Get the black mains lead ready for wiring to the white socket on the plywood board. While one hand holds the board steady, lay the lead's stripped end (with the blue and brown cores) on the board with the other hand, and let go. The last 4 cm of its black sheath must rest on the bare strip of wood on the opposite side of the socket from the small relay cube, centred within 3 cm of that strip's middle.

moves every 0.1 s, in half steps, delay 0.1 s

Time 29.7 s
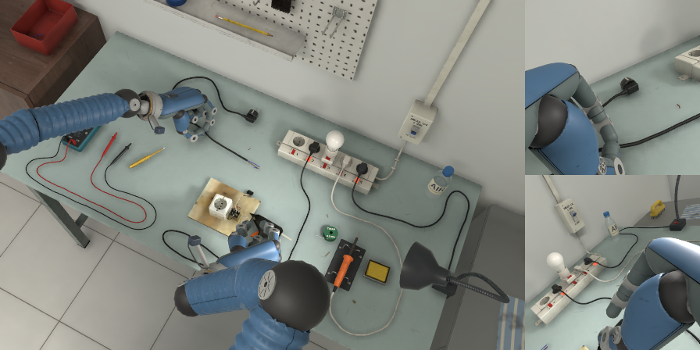C563 R506823373500563578600502498007t527551698i529599700m511570620r482565606e517694292 L464853469533594489437513424000t530438677i534417680m511428601r481432590e350748384

R391556526492530507500 L448510506510516501500
R398552522492528507500 L455508505509512500500
R416544517492522507500 L463508504505510502500
R442532511494514506500 L474504503504506500500
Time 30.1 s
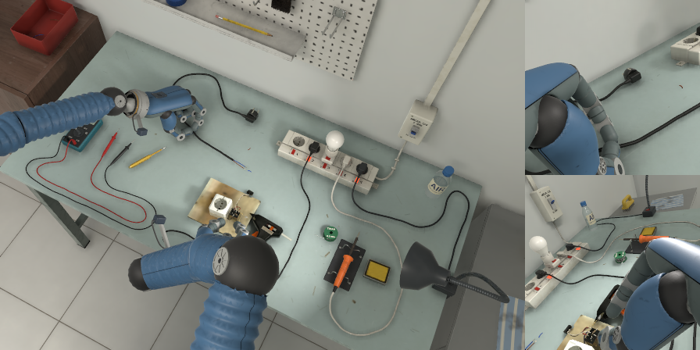C563 R485835378516568572597504475007t527551698i529599700m511570620r482565606e499706306 L453856472531595492429517432000t530438677i534417680m511428601r481432590e341753384

R472516507 L488498500503504501500
hold
hold
R504496495501498502500 L500494496
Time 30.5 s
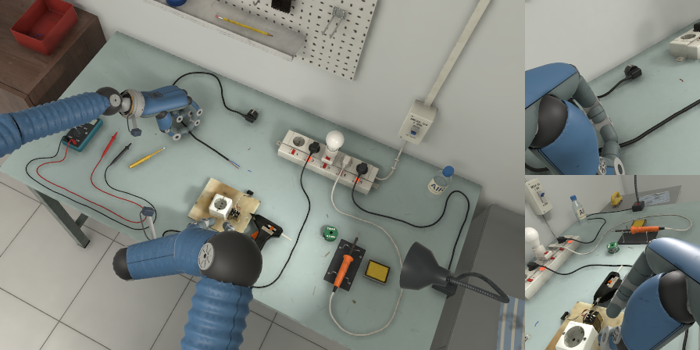C563 R479838380518570569595505470007t527551698i529599700m511570620r482565606e492712310 L451857473531595493427518434000t530438677i534417680m511428601r481432590e338756384

hold
hold
Lt501492496i502508495m500500501
Lt500500498i500499497m500503505r500502506
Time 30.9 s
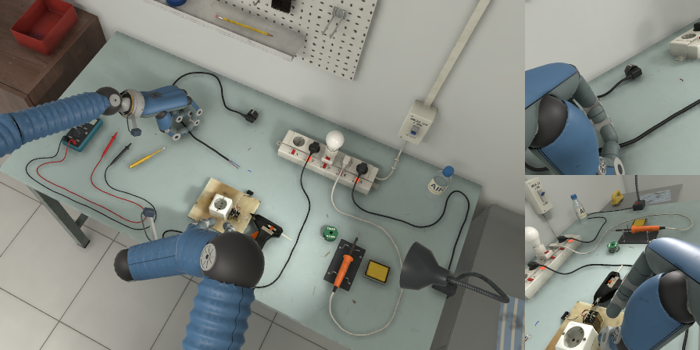C563 R479838379517570570595506471007t527551698i529599700m511570620r482565606e493712310 L451857473531595493427518434000t530438677i534417680m511428601r481432590e338756384

R501496497 Lt499508499i498487499m500501511r500504511
Lt499512500i497484499m500504514r500502510
Li498485501m500500507r500501509
Li499493500m500500504r500500507
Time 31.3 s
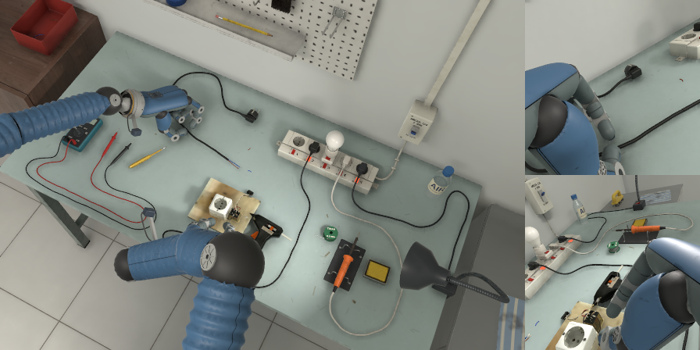C563 R479838379517570570595506471007t527551698i529599700m511570620r482565606e493712310 L451857473531595493427518434003t529447676i532403678m511432614r481435601e338756384

Lm500499504r500501505
Lm500500504
Lm500500504
Lm499499502
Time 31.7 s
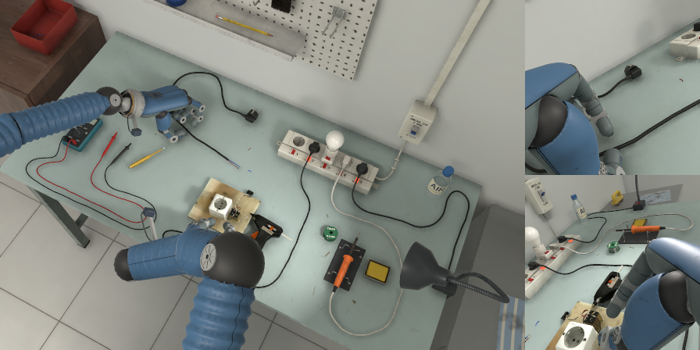C563 R479838379517570570595506471007t527551698i529599700m511570620r482565606e493712310 L451857473531595493427518434009t529450676i532399678m511431618r481436607e338756384

R502500499 L500488496
R502504499 L500476496
R503510501 L510462490498498501500
R504514503 L528454476497496502500
R506518503 L552460453493492504500
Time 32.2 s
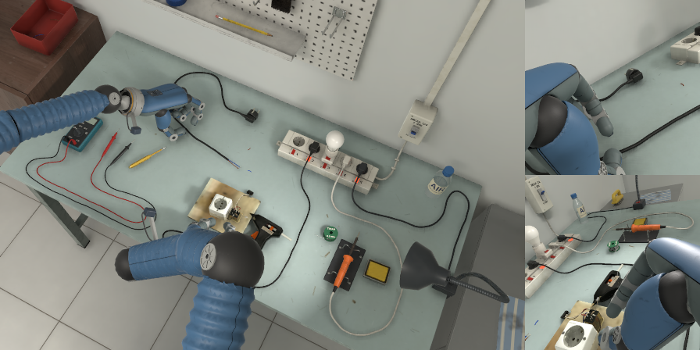C563 R479840380517570570595506471007t527551698i529599700m511570620r482565606e493713310 L451853472531595492428518433010t529450676i532399678m510431619r481436607e337753384

R507518505 L572472437491488505500
R506520503 L586484425488486507500i500501500
R505520504 L592492419486484508500
R504522503 L591496420489484509500
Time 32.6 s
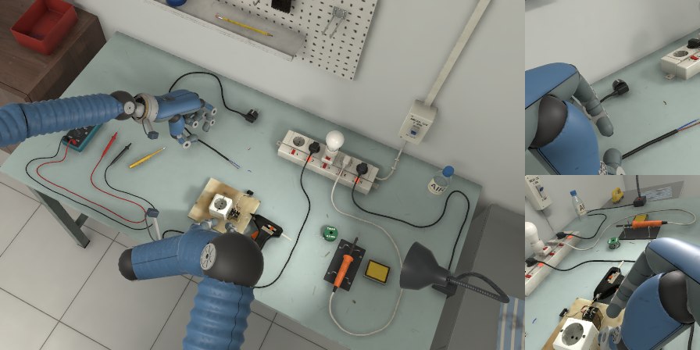C563 R481844381517570570595506470007t527551698i529599700m511570620r482565606e493716311 L464849461530595489433513427010t529450676i532399678m510431619r481436607e345740384

R503520501 L585504426489484509500
R502518499 L569514439492488507500
R499516498 L543526462
R499510498 L517528481
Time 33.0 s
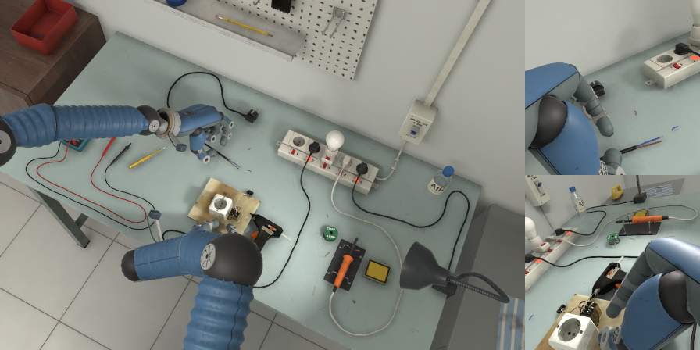C563 R481848382517569570595506471007t527551698i529599700m511570620r482565606e492719313 L477851449528595485440505420010t529450676i532399678m510431619r481436607e364728379

R499504498
L499504498
L499496498501500502500
L500496496
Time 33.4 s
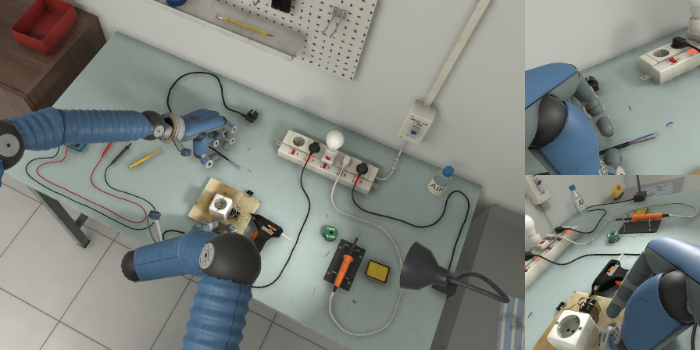C563 R481849382517569570595506471007t527551698i529599700m511570620r482565606e491721313 L478855449528595485440505420010t529450676i532399678m510431619r481436607e368729379

hold
hold
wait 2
R501494497 L500492496
R500494496 L502490495
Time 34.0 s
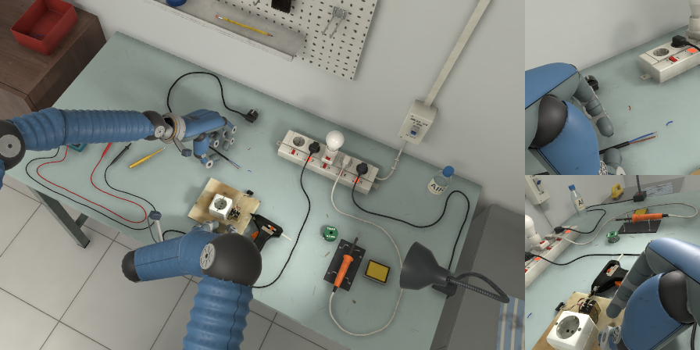C563 R481849382517570570595506471007t527551698i529599700m511570620r482565606e492721313 L478855448527595485440504420010t529450676i532399678m510431619r481436607e369729378

hold
L502494495
hold
hold
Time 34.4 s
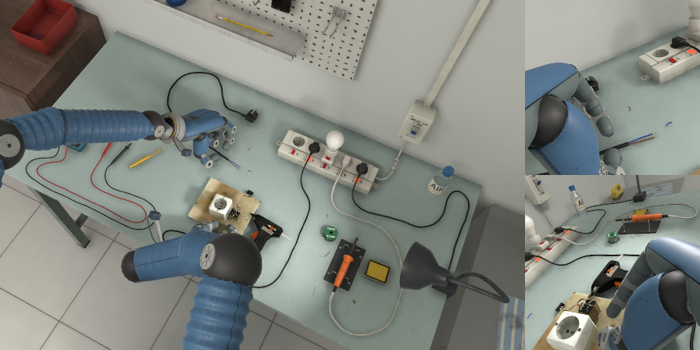C563 R481849382517570570595506471007t527551698i529599700m511570620r482565606e492720313 L478854448527595485440504420010t529450676i532399678m510431619r481436607e369728378

hold
R501498497
R501502497
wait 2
R501498497
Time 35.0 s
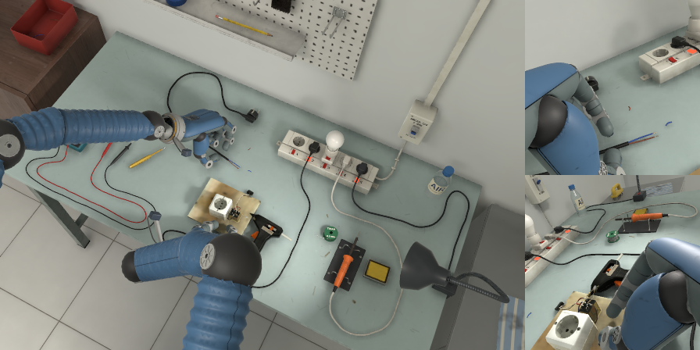C563 R481849382517570570595506471007t527551698i529599700m511570620r482565606e492721313 L478854448527595485440504420010t529450676i532399678m510431619r481436607e369728378

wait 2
R501498497 L501496497
R501500497 L500500500500504500500
R501504497 L499502503500506500500
L498506505500508500500
R501504497 L498508505499508498500
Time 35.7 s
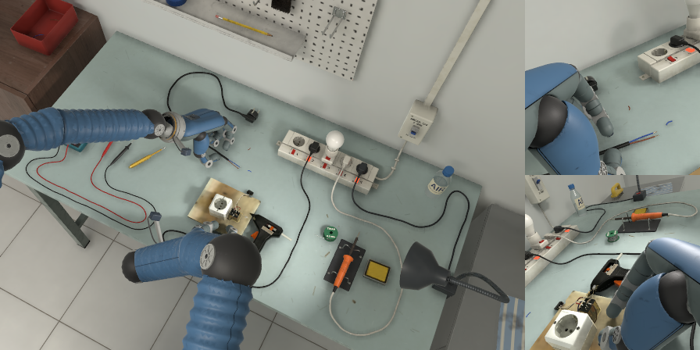C563 R481850382517570570595506471007t527551698i529599700m511570620r482565606e491721313 L478855449526595484438504421010t529450676i532399678m510431619r481436607e368730379

L501506506501508497500e483572514
R501502497 L500508504501510497500
R501502497 L499506503
R501504497i499500500 L499508498
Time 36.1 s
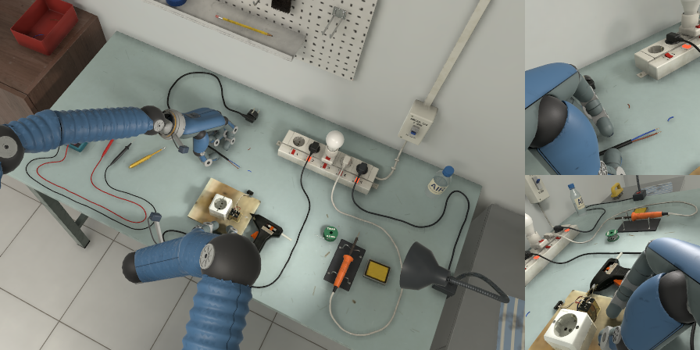C563 R481851382517569570595506471007t527551698i529598700m511570620r482565606e491722313 L478856450526595483435504424010t529450676i532399678m510431619r481436607e364738381

L500508496
R499506498 L502508495502500499500
R499506498i499501500 L500496496500500500500
hold
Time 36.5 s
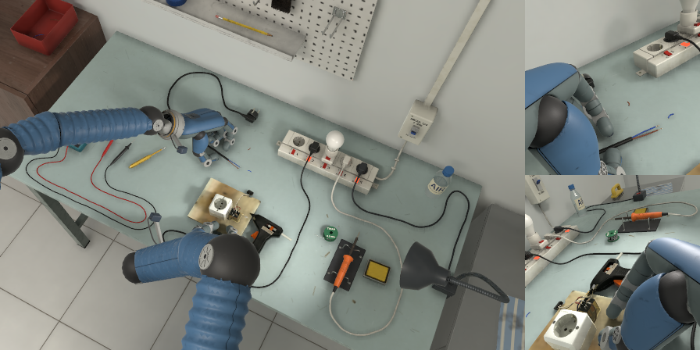C563 R481851382518569570595505471007t527551698i529598700m511570620r482565606e491722314 L478858450526595482433504426009t530450676i532399678m510431619r481436607e363741381

Rt499500499
Ri499502500
hold
L503496496
Ri499502500
Rt500502500i500499500m500500499r500500499 L503498496502500499500
Rt500505499i500496499m500500495r500500496
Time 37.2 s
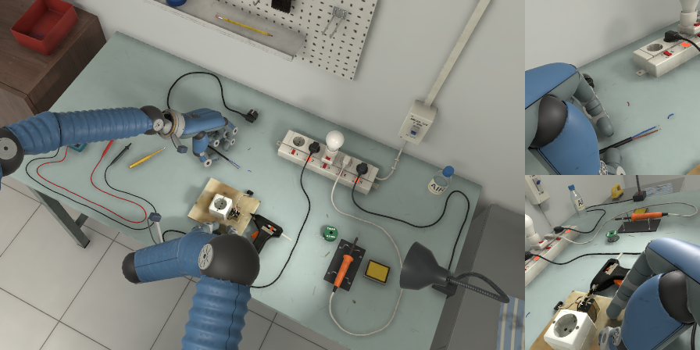C563 R481851382518569570595505470007t527551697i529598700m511570620r482565606e491723314 L478858450526595482433504426009t529450676i532399678m510431619r481436607e363741381

Rt500508498i501493498m500499495r500500495 Lt500501500
Ri501493498m500499495r500500495
Rt499503499i500497499m500500495r500500495
Ri500501501m500500495r500500495
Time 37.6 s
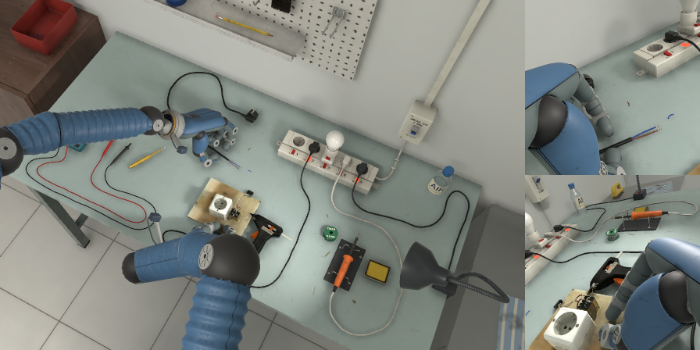C563 R481851382517569570595506471000t529557696i530591698m511569614r482565601e491723314 L478858450526595482433504426009t530450676i532399678m510431619r481436607e363741381

R503502496500500500500t498494502i499508503m500500504r500500506
R503504496t497493502i498510503m500498506 Lt499496500i500505500
Rt497492502i498511502
Rt497493502i498511502m500501503 Lt500496500i501505500
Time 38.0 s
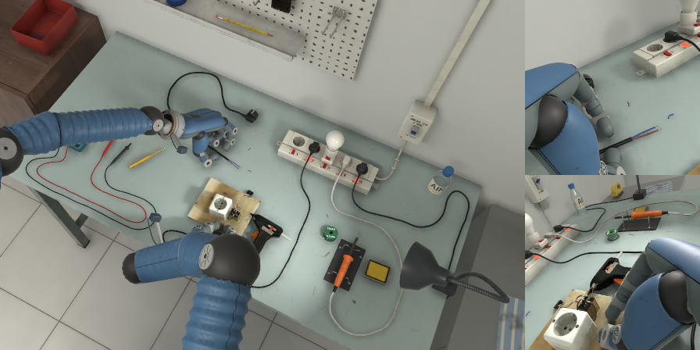C563 R481851382517569570595506471001t528554697i530593699m511569617r482565605e491723314 L478858450526595482433504426007t529449676i532401679m510431619r481436607e363741381

Rt497494501i498511502m500502502r500500501 Lt500497500i501505500
Li501505500
R501506497t496496501i498510503 Lt500498500i500505500
R501504497 Lt500497500i500505500
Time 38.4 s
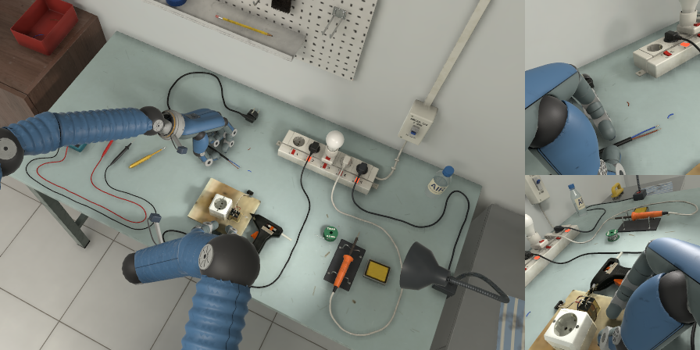C563 R481851382517569570595506471007t528550698i529596699m511570619r482565607e491723314 L478858450526595482433504426001t530446676i533406679m510431619r481436607e363741381

Lt500497501i500505500
Ri498509502 Lt500496501i501505500
Rt497499499 Lt500496500i501505499
R501504497i498508501 Lt499496500i500504500
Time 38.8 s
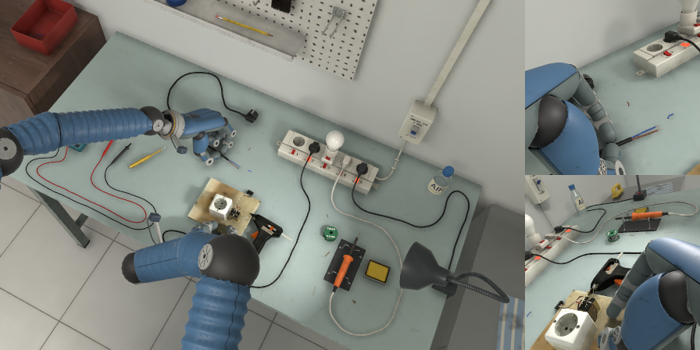C563 R481851382518569570595506471010t526549699i529599701m511570619r482565607e491722314 L478858450526595482433504426000t530442676i533412679m510431619r481436607e363741381

Rt498500499 Lt499496500
Rt498501500 L500494496t500496500i500501500
Ri498507501 L498484497t500496500
Rt499502500i498506501 L494472494500502500500t500499499i501503498
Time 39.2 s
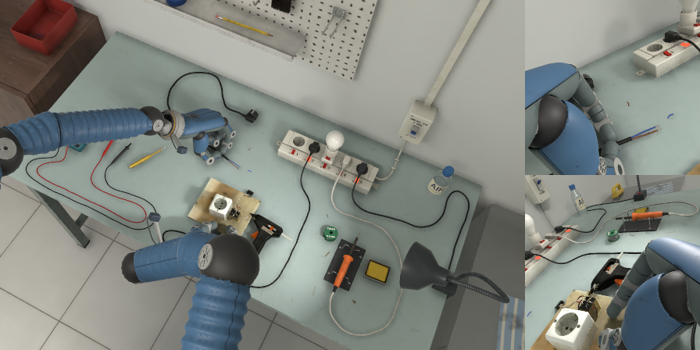C563 R481850382517569570595506471010t525549698i529600700m511570620r482565607e491722314 L478858450526595482433504426000t530438676i533414679m510431619r481436607e363741381

L487460489500512500500t500497498i501506497m500499497r500500497
L479456479500524500500m501501495r500500495
Rt499502500i498505501 L476466472501534502500i500504498m501501495
L475476471500540500500t501496498i501505498m500500495r500500495
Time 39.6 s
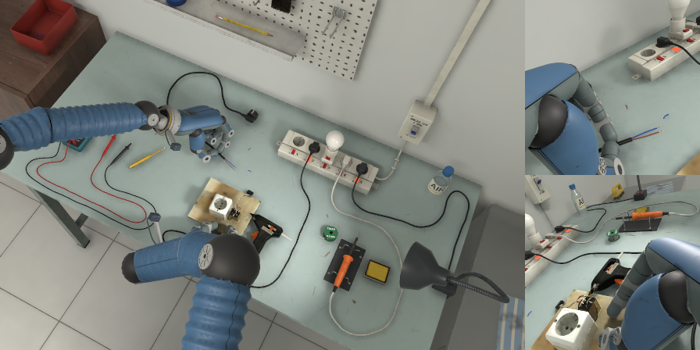C563 R481850382517569570596506471009t525550698i528600700m511570620r482565607e491722314 L475852449524595481427505431000t530438676i534415679m511431616r481435603e359738382

Rt500502500 L477488467498544501500t501495497i501505497m500500495r500500495
Rt500502499i499504500 L477490467497544499500t501494497i501506497m500500495
R504504495 L479492462497544499500t501493497i501507497m500500495r500499496
Ri499504500 L481492458497542499500t501492496i501507496m500500495r500499496
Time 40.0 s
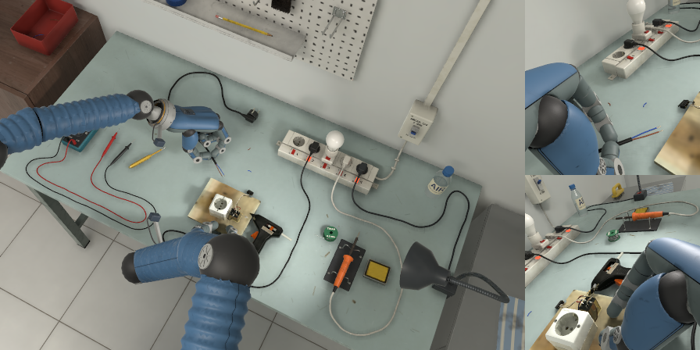C563 R481851382517569570596506471007t526552698i529600700m511570620r482565607e491722314 L471850443518595476412504453000t530439676i534416679m511431610r481435598e352745384

Ri499503501 L484490450497542499500m500500495r500499496
R502504495 L486492442497544499500t501491496i501508496m500499495r500499496
L488494429497542499500
L489502419498540501500m500498498r500498497
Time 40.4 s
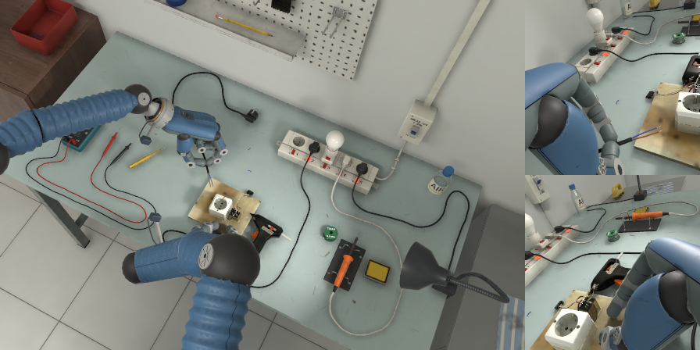C563 R481851382517569570596506471006t526552698i529599700m511570620r482565607e491722313 L468849436512595472404505474000t530439676i534416679m511430604r481434593e351750384

R501506497 L490508416498530501500
Rt500499500 L492512420498520501500e494520501
Ri498503501 L493514433497512502500e493520499
L494512448e500516500
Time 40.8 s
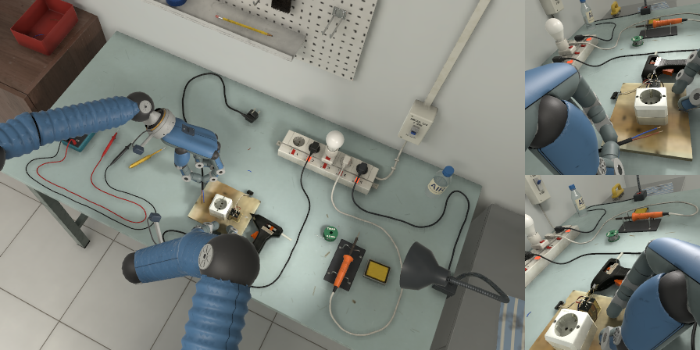C563 R481851382518569570595505471006t526552698i529599700m511570620r482565607e491722314 L466851421506595471400505494000t529439676i534416679m511428602r481432590e348751384

L497506470498504501500e509514500
hold
Rt500499501
Lt501492497i501506497m500499499r500499500
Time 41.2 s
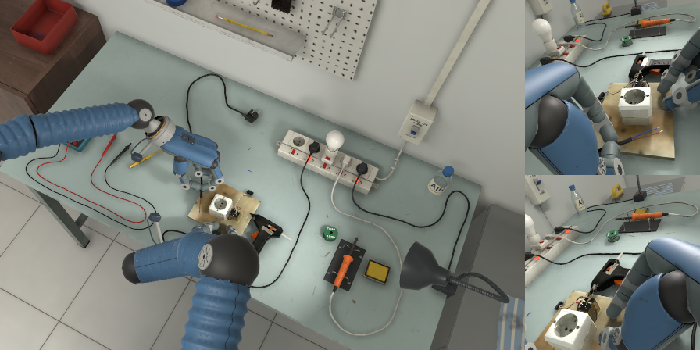C563 R481851382518569570595505471007t526552698i529598700m511570620r482565607e491722314 L465852416505595470400504496000t529439676i534416679m511428602r481432590e346751384

R500504496 Lt501495498i501504498
Rt500499500 L503496496498500501500i501503498
Ri498504501 L506498490m500500501
L511500483m500501501r500500501
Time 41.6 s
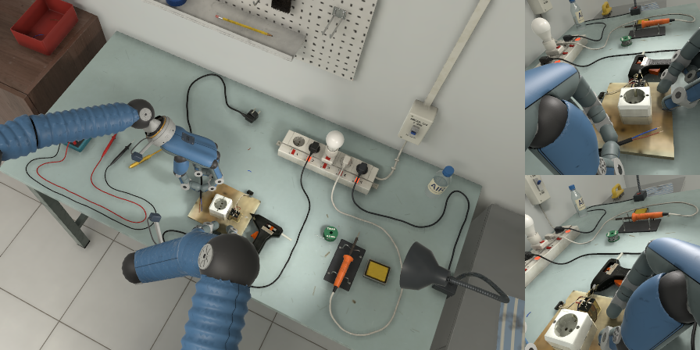C563 R481851382518569570595505471007t526551698i529598700m511570620r482565607e491722314 L465852416505595469400504497000t530438676i534416679m511428601r481431590e346751384

L514502476t501496498
Rt500501500i498505501 L516502475
L514506476
L513508479
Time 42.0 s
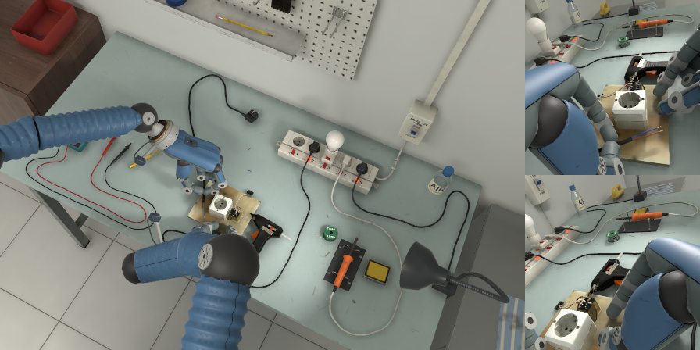C563 R481851382518569570596505471007t526551698i529598700m511570620r482565607e491722314 L467853412505595469400504497000t530438676i534415679m511428602r481431591e347751384

L508508486499500498500
L502506492
R499504498 L501504493t501495497i500504498
Lt501494497i501505498r500500499
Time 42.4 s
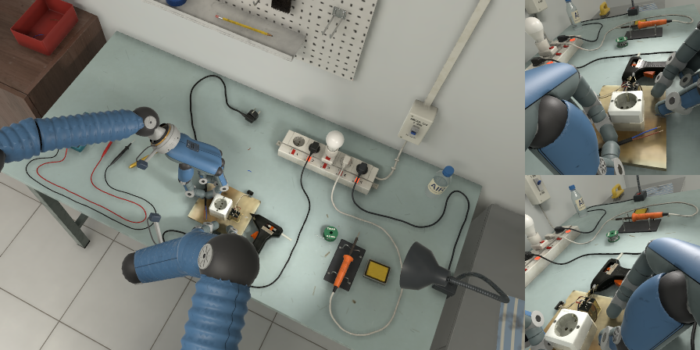C563 R481851382518569570596505471007t527552698i529598700m511570620r482565607e491722314 L468855411505595469400504496000t530438676i534416679m511428602r481431591e348752384

Lt501493497i501506498
Lt501492496i501506497m500500499
Li501507496
L501496497500500500500t502491496
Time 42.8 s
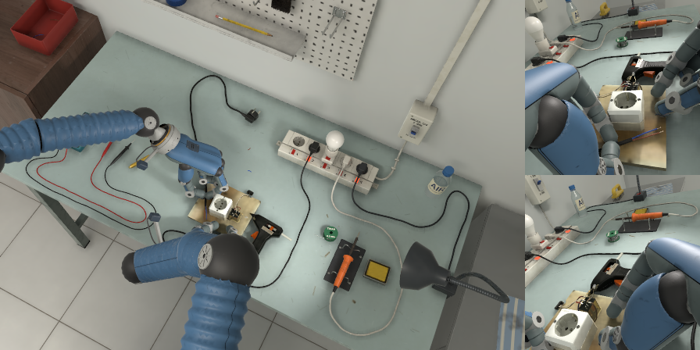C563 R481851382518569570595505471007t527552698i529599700m511570620r482565607e491722314 L469855411506595468400505496000t529439676i534416679m511428602r481431590e348752384

hold
Ri499504500
hold
Lt501493496i501506497
Lt500497499i500502499
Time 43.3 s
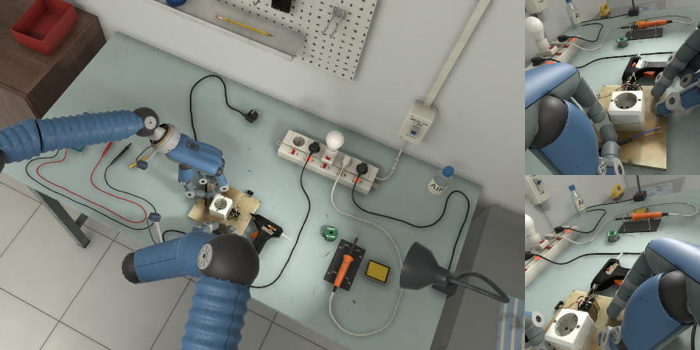C563 R481851382518569570595505471007t527552698i529599700m511570620r482565607e491722314 L469855411506595468400505496000t530438676i534416679m511428601r481431590e348753384

R500504496 Lt500501500i500499500
Lt500502500i500498500
Rt500499500i499503501 Lt500504500i499496500
Lt500505500i499495500
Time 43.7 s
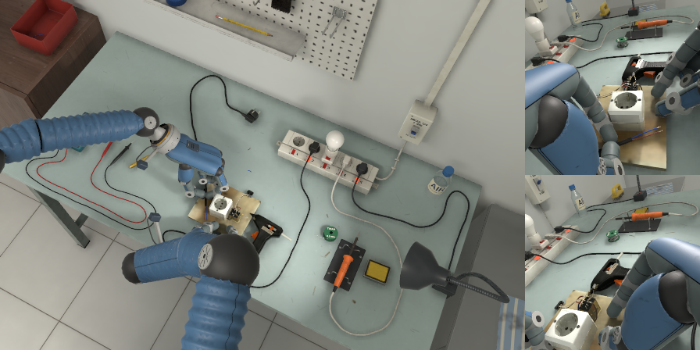C563 R481851382518569570595505471007t527552698i529599700m511570620r482565607e491722314 L469855411506595468400505496000t529439676i534415679m511428601r481431590e348753384

R501506497 L500496496t500510500i498485500m500500503r500502506
Lt500506500i498485499m500503511r500504510
R501504497i499503501 Li498487499m500502514r500503512
Li499495500m500502512r500501509
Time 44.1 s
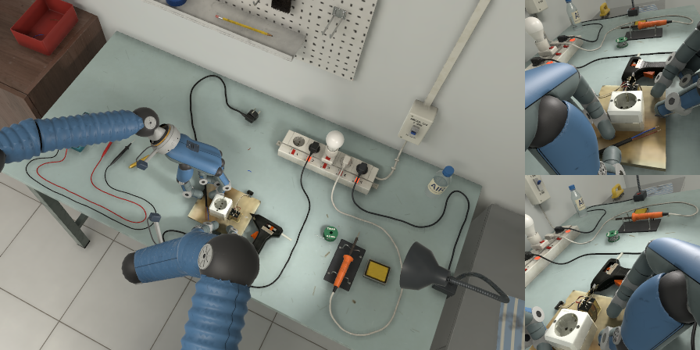C563 R481851382518569570595505471008t527551698i529599700m511570620r482565607e491722314 L468855411506595468400505496006t529448676i532402679m511429605r481434595e348752384

Ri498503501 L501496497i500499500m499499508r500500506
L502486495i500501500
L502472495i500502500m500499503r500501502
L496454500499494498500i500503500
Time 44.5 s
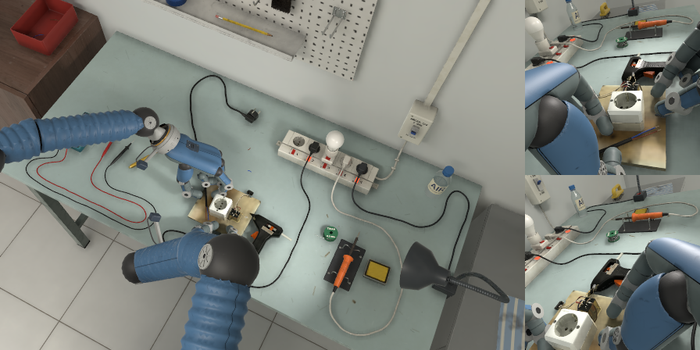C563 R481851382518569570595505471007t527551698i529598700m511570620r482565607e491722314 L468855411506595468400505496009t529448676i531397678m510431618r481435605e347752384

L486440508495488496500i500503500r500500501
L475440516491478491500i500503500
L466444526485472490500
L463454528484468488500
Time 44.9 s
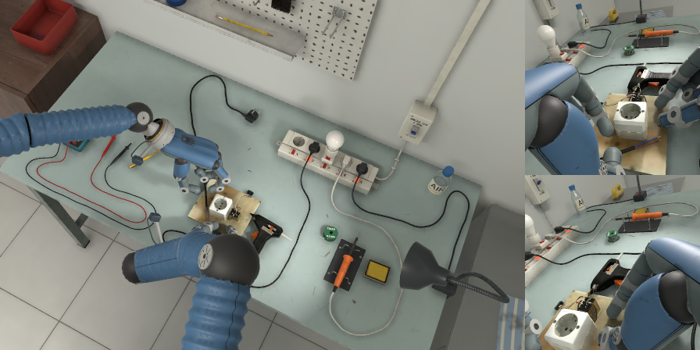C563 R481851382518569570595505471007t527551698i529598700m511570620r482565607e491722314 L467846412510594467401507489007t529448676i532400678m511430619r481435606e341747384

L464458527484468488500
R501506497 L469464522487472489500
L475472516488478491500
L484482509493486495500
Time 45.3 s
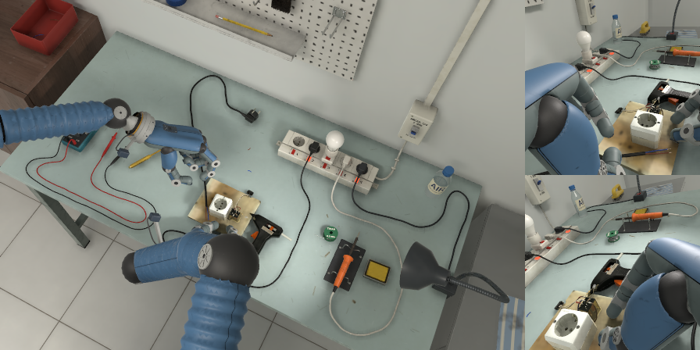C563 R481851382518569570595505471007t527551698i529598700m511570620r482565607e491722314 L462839417522590462405512472007t529448676i532401678m511430619r481435606e328744384

hold
hold
R501504497
L501498497
